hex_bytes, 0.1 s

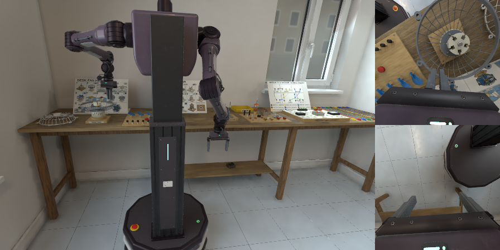R 211 542 1150, 0 100 0, -99 0 -15, 110. L -556 275 1403, -2 100 -3, -92 0 39, 8. Base. Camera 1184, 1 31 95, 100 -3 0

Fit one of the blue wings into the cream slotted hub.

80080080080080080000076E71D83180680D6F5EAC800800800
